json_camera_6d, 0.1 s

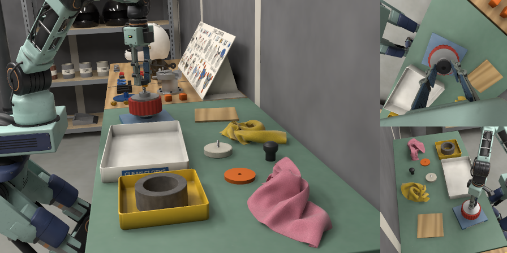R -171 -174 1537, 4 95 31, 55 -28 79, 42. Base. Camera 480, -4 -95 -31
{"arm": {"position": [-0.171, -0.174, 1.537], "rotation": [-0.837, -0.143, 0.528, 0.545, -0.282, 0.789], "gripper": 0.042}, "base": [0.000, 0.000, 0.000]}

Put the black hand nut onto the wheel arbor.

{"arm": {"position": [-0.170, -0.171, 1.534], "rotation": [-0.838, -0.139, 0.528, 0.544, -0.284, 0.789], "gripper": 0.033}, "base": [0.000, 0.000, 0.000]}
